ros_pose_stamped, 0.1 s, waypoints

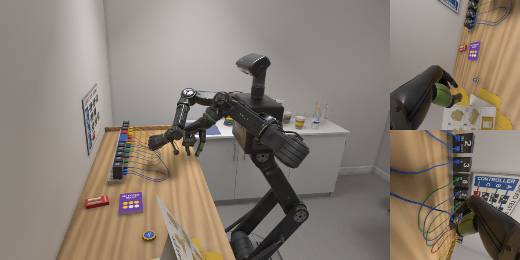R 548 -215 90, 17 -74 -65, 96 26 -4, 2, tips 15 35 124, 16 58 126, 7 45 63, -10 43 56, -22 42 50. L 376 363 334, 13 42 -90, -88 46 9, 8, tips 16 -30 125, 15 -62 126, 6 -43 74, -10 -40 66, -21 -39 59. Base. Camera 480 1313 781, -11 -93 -35, -99 10 3
right_pose: {position: {x: 0.5479, y: -0.2154, z: 0.0900}, orientation: {x: 0.544, y: 0.726, z: -0.270, w: 0.322}}
right_gripper: {position: 0.0016}
right_thumb: {thumb_x: 0.0145, thumb_y: 0.0348, thumb_z: 0.1244}
right_index: {index_x: 0.0156, index_y: 0.0580, index_z: 0.1262}
right_middle: {middle_x: 0.0066, middle_y: 0.0449, middle_z: 0.0629}
right_ring: {ring_x: -0.0105, ring_y: 0.0428, ring_z: 0.0556}
right_little: {little_x: -0.0220, little_y: 0.0422, little_z: 0.0505}
left_pose: {position: {x: 0.3757, y: 0.3632, z: 0.3339}, orientation: {x: -0.495, y: 0.838, z: 0.154, w: 0.168}}
left_gripper: {position: 0.0076}
left_thumb: {thumb_x: 0.0156, thumb_y: -0.0302, thumb_z: 0.1249}
left_index: {index_x: 0.0153, index_y: -0.0623, index_z: 0.1256}
left_middle: {middle_x: 0.0063, middle_y: -0.0434, middle_z: 0.0742}
left_ring: {ring_x: -0.0098, ring_y: -0.0400, ring_z: 0.0658}
left_little: {little_x: -0.0213, little_y: -0.0390, little_z: 0.0592}
base: {forward: 0.0000, left: 0.0000, turn_left: 0.000}

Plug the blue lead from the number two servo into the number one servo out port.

right_pose: {position: {x: 0.5910, y: -0.1998, z: 0.1012}, orientation: {x: 0.460, y: 0.772, z: -0.241, w: 0.366}}
right_gripper: {position: 0.0000}
right_thumb: {thumb_x: 0.0184, thumb_y: 0.0609, thumb_z: 0.1133}
right_index: {index_x: 0.0207, index_y: 0.0309, index_z: 0.1132}
right_middle: {middle_x: 0.0060, middle_y: 0.0446, middle_z: 0.0632}
right_ring: {ring_x: -0.0107, ring_y: 0.0431, ring_z: 0.0555}
right_little: {little_x: -0.0213, little_y: 0.0413, little_z: 0.0510}
left_pose: {position: {x: 0.3753, y: 0.3622, z: 0.3347}, orientation: {x: -0.495, y: 0.838, z: 0.154, w: 0.168}}
left_gripper: {position: 0.0080}
left_thumb: {thumb_x: 0.0154, thumb_y: -0.0299, thumb_z: 0.1249}
left_index: {index_x: 0.0160, index_y: -0.0623, index_z: 0.1256}
left_middle: {middle_x: 0.0062, middle_y: -0.0437, middle_z: 0.0735}
left_ring: {ring_x: -0.0099, ring_y: -0.0404, ring_z: 0.0656}
left_little: {little_x: -0.0211, little_y: -0.0390, little_z: 0.0593}
base: {forward: -0.0002, left: 0.0001, turn_left: 0.000}
